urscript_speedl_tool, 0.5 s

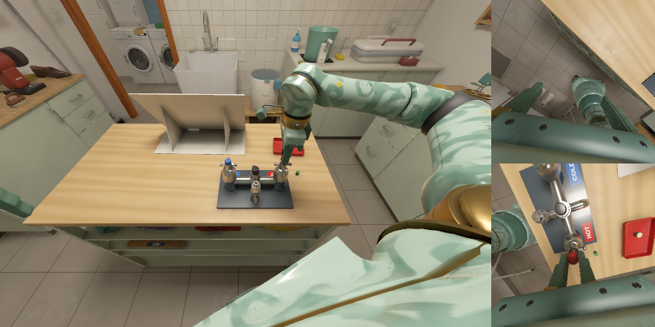R 122 362 354, 0 100 0, 7 0 100, 20. L -430 257 99, 0 100 0, 89 0 45, 110. Base. Head -27 48. Camera 538, 0 75 67, 100 0 0

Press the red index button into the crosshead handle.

speedl(in_tool([-0.001, 0.002, 0.039, 0.00, 0.00, 0.00]), a=5) # right
rq_move(255) # right
speedl(in_tool([0.000, 0.000, 0.000, 0.00, 0.00, 0.00]), a=5) # left
rq_move(0) # left
set_base([0.000, 0.000, 0.000])
set_head([0.00, 0.00])
